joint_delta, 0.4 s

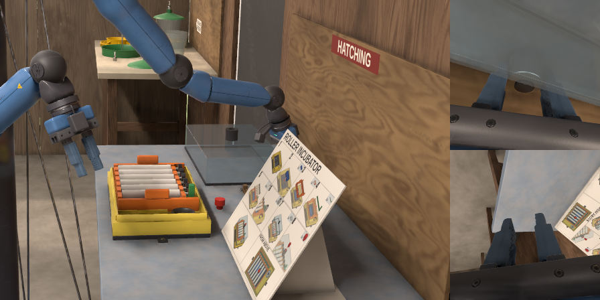R joints -11 -8 138 0 -104 29, 427 -148 224, 44 9 -90, 25 94 21, 29. L joints 57 34 47 -2 -58 4, 412 743 36, 18 33 -93, -87 49 0, 45. Torso joints 749. Base. Camera 1508 -1223 710, -54 79 -28, 82 58 5

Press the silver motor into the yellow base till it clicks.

R501499501501500499500 L500493527501480499490 B500500500
